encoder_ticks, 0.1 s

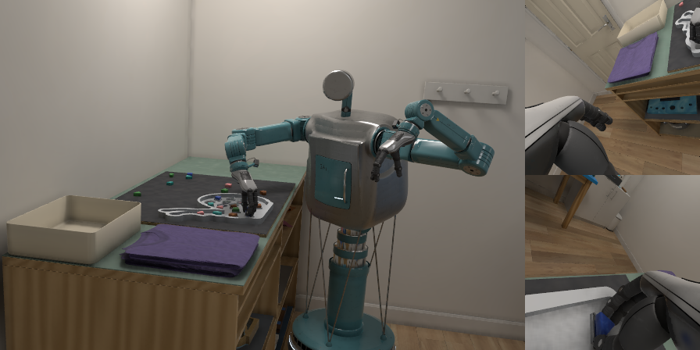R joints 93 12 -83 66 96 -57 -27, 590 35 893, 1 0 -100, 25 97 0, 23, tips 15 27 124, 24 66 126, 7 66 125. L joints 115 104 -67 126 94 -87 23, 369 441 1080, 0 0 -100, -100 0 0, 96, tips 15 12 123, 21 -106 124, 4 -106 125. Torso joints 228. Base. Camera 1696 1480 1406, -61 -76 -21, -78 62 5
3109,2187,1102,2802,3140,1394,1745,23,15,27,124,24,66,126,7,66,125,3358,3228,1280,3483,3121,1060,2314,96,15,12,123,21,-106,124,4,-106,125,228,0,0,2048

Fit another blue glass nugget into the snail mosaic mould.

3101,2186,1101,2800,3135,1400,1741,8,16,32,123,23,63,125,7,63,124,3359,3228,1281,3483,3121,1060,2314,96,15,12,123,21,-106,124,4,-106,125,228,0,0,2048
